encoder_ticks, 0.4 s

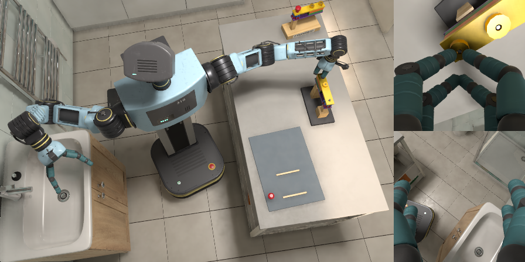R joints 106 134 -42 129 131 -98 78, 219 -406 1332, 66 16 -73, 34 -93 10, 112, tips 19 -66 131, 19 66 131, -19 66 131, -19 -66 131. L joints -27 52 68 69 43 -109 68, 141 722 977, -7 -5 -100, 59 -81 0, 6, tips 19 11 130, 19 -11 130, -19 -5 130, -19 5 130. Torso joints 786. Base. Camera 668 -76 2379, -35 10 -93, 44 90 -7
3253,3573,1570,3517,3544,932,2936,112,19,-66,131,19,66,131,-19,66,131,-19,-66,131,1746,2642,2825,2829,2532,804,2820,6,19,11,130,19,-11,130,-19,-5,130,-19,5,130,786,0,0,2048

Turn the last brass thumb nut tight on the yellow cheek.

3252,3573,1571,3517,3544,932,2936,112,19,-66,131,19,66,131,-19,66,131,-19,-66,131,1708,2653,2821,2825,2557,828,2625,0,19,-6,121,19,16,114,-19,23,111,-19,-23,111,785,0,0,2048
